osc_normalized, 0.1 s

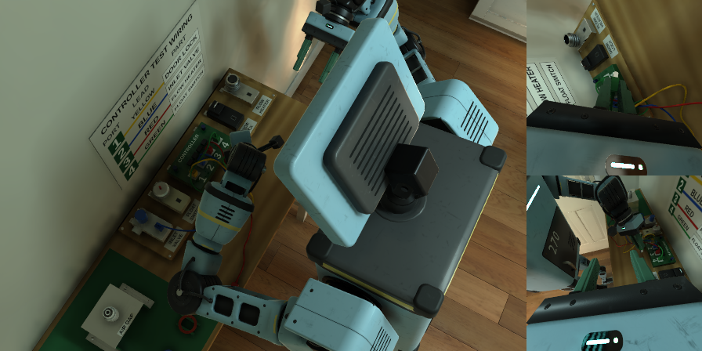R 324 -237 362, 0 85 -52, 100 0 -1, 55. L 418 -71 159, 36 -44 -82, -55 61 -57, 13. Base. Camera 73 425 1421, 19 -34 -92, -87 -50 1

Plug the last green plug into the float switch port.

[0.000, 0.000, 0.000, 0.000, 0.000, 0.000, 0.00, 0.016, 0.111, 0.001, 0.165, -0.106, -0.102, 1.00, 0.000, 0.000, 0.000]
